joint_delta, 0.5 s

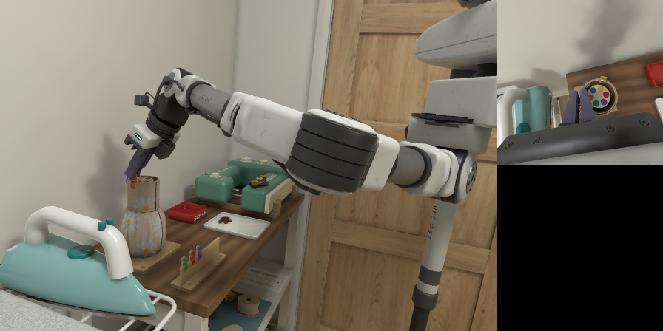R joints -45 98 80 100 99 71 -36, 858 -90 214, 52 -20 -83, -37 -93 0, 4. Torso joints 621. Camera 618 629 401, -2 -98 -21, -100 0 7

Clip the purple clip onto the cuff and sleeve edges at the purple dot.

R500502499500498501500512
